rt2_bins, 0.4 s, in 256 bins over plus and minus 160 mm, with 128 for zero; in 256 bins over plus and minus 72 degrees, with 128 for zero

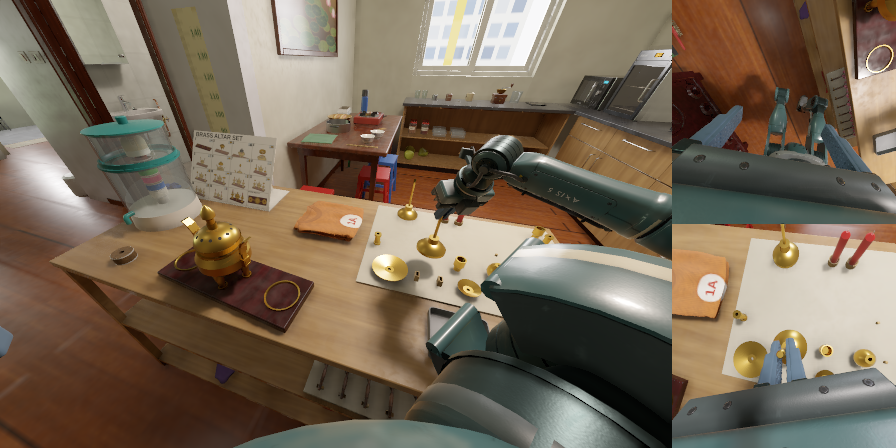R 323 -567 195, 40 -25 -88, -52 -85 1, 8. L 314 160 355, 0 0 -100, 0 -100 0, 110. Base. Head -37 36. Camera 99 -53 518, 65 -49 -59, -60 -80 0

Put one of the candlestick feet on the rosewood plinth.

0 153 211 123 128 128 129 255 128 128 128 128 128 128 0 128 128 128 128 128
